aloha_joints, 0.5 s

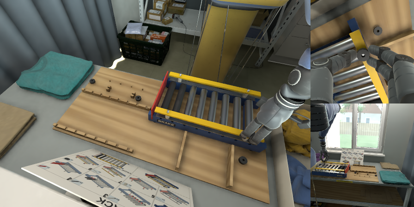R joints 113 -3 -147 94 -31 20 -144, 774 53 136, 0 0 -100, 86 -51 0, 23, tips 0 -23 177, 15 22 178, -15 22 178. Torso joints 825. Base. Camera 1105 -225 653, -57 -14 -81, -24 97 0
[1.973, -0.055, -2.562, 1.633, -0.547, 0.341, -2.512, 0.15, 0.000, -0.023, 0.177, 0.015, 0.022, 0.178, -0.015, 0.022, 0.178, 0.825, 0.000, 0.000, 0.000]

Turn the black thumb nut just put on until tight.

[1.953, -0.023, -2.513, 1.629, -0.608, 0.327, -2.433, 0.02, 0.000, -0.005, 0.170, 0.015, 0.008, 0.174, -0.015, 0.010, 0.173, 0.823, 0.000, 0.000, 0.000]
